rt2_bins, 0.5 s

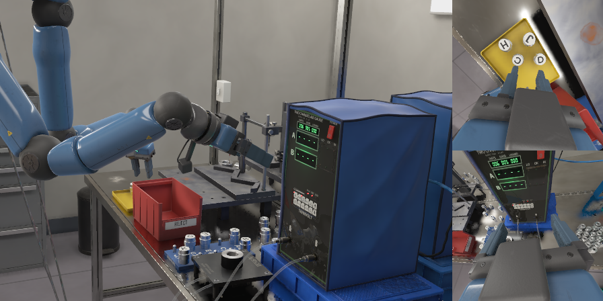R 721 -107 398, 60 64 -49, 73 -69 0, 94. L 212 589 111, 3 30 -95, 99 -11 0, 39. Base. Camera 925 -1306 707, -21 95 -24, 97 22 4

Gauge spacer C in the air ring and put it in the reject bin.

0 128 128 128 128 128 128 0 111 140 109 128 128 148 148 128 128 128
